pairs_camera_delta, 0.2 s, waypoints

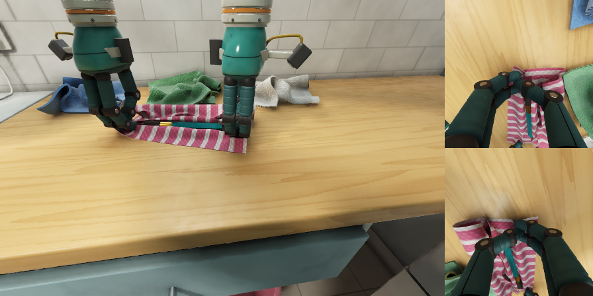R 28 -31 318, 0 83 55, -21 54 -81, 0, tips 0 1 141, 12 1 144, -12 1 144. L -175 -47 343, 0 83 56, 20 -55 81, 0, tips 0 0 141, 12 -5 145, -12 -2 144. Base. Head -11 35. Camera 1059, 0 -82 -57

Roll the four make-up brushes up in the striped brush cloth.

R: position x=-2 y=-1 z=-8 thumb thumb_x=+0 thumb_y=+15 thumb_z=-9 index index_x=+0 index_y=-13 index_z=-7 middle middle_x=+0 middle_y=-13 middle_z=-7 | L: position x=-1 y=-1 z=-8 thumb thumb_x=+0 thumb_y=-15 thumb_z=-10 index index_x=+0 index_y=+17 index_z=-9 middle middle_x=+0 middle_y=+13 middle_z=-7 | base forward=+0 left=+0 turn_left=+0.0
